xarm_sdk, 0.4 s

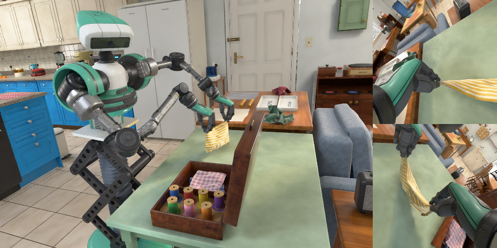R 460 87 150, 0 -1 -100, 93 36 0, 0, tips 15 40 125, 22 52 126, 5 51 125, -13 47 122, -28 49 109. L 511 292 132, 0 0 -100, -96 -29 0, 0, tips 14 -40 125, 22 -50 126, 4 -48 126, -13 -47 122, -28 -49 109. Base. Camera 810 -987 564, -37 87 -32, 93 36 -9
right.set_servo_cartesian([459.9, 87.2, 150.5, -179.8, 0.6, 111.3])
right.set_gripper_position(0)
right.move_thumb(14.5, 40.1, 125.1)
right.move_index(22.4, 52.2, 126.2)
right.move_middle(4.5, 50.8, 125.5)
right.move_ring(-12.9, 46.6, 121.6)
right.move_little(-27.6, 48.5, 109.1)
left.set_servo_cartesian([510.5, 291.6, 131.6, 180.0, -0.2, -73.2])
left.set_gripper_position(0)
left.move_thumb(14.0, -39.5, 125.3)
left.move_index(21.6, -50.5, 125.7)
left.move_middle(3.5, -47.6, 125.6)
left.move_ring(-12.9, -46.6, 121.7)
left.move_little(-27.9, -49.0, 109.4)
base.move(0.0, 0.0, 0.0)

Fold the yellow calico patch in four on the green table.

right.set_servo_cartesian([467.2, 63.7, 168.4, -179.8, 0.6, 110.0])
right.move_thumb(16.3, 54.0, 120.5)
right.move_index(20.6, 42.4, 123.3)
right.move_middle(4.7, 47.3, 123.8)
right.move_ring(-12.9, 47.4, 121.6)
right.move_little(-27.7, 49.0, 109.1)
left.set_servo_cartesian([501.1, 271.1, 156.5, 180.0, -0.2, -85.6])
left.move_thumb(16.3, -53.7, 120.7)
left.move_index(20.1, -43.0, 122.9)
left.move_middle(4.5, -43.9, 123.5)
left.move_ring(-12.9, -46.5, 121.7)
base.move(0.0, -0.1, 0.0)
